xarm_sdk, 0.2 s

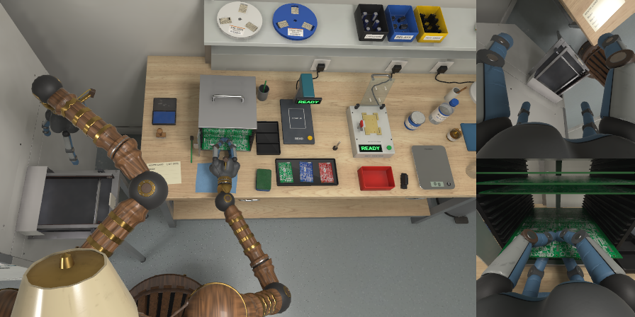R 789 -296 76, 99 -1 -10, -8 -71 -70, 1, tips 0 -11 178, 10 -1 178, 0 9 178, -10 0 178. L 705 234 336, 0 0 -100, 0 -100 0, 195, tips 0 110 179, 110 0 179, 0 -110 179, -110 0 179. Camera 101 -229 1574, 38 -8 -92, -3 -100 7
right.set_servo_cartesian([788.8, -296.4, 75.9, -98.4, -44.6, -84.8])
right.set_gripper_position(4)
right.move_thumb(0.0, -11.0, 177.8)
right.move_index(9.9, -1.3, 177.8)
right.move_middle(-0.1, 9.5, 178.1)
right.move_ring(-9.7, -0.2, 178.3)
left.set_servo_cartesian([704.9, 234.0, 336.5, -179.9, 0.2, 0.0])
left.set_gripper_position(850)
left.move_thumb(0.0, 109.7, 178.9)
left.move_index(109.8, 0.0, 178.8)
left.move_middle(0.0, -109.8, 178.8)
left.move_ring(-109.8, 0.0, 178.8)

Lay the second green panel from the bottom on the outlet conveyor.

right.set_servo_cartesian([738.5, -295.7, 75.8, -98.6, -44.6, -84.6])
right.set_gripper_position(0)
right.move_thumb(0.0, 17.4, 157.1)
right.move_index(-29.3, 0.6, 145.2)
right.move_middle(0.0, -31.6, 142.1)
right.move_ring(30.3, -0.4, 143.3)
left.set_servo_cartesian([703.8, 233.6, 337.2, -179.9, 0.1, 0.0])
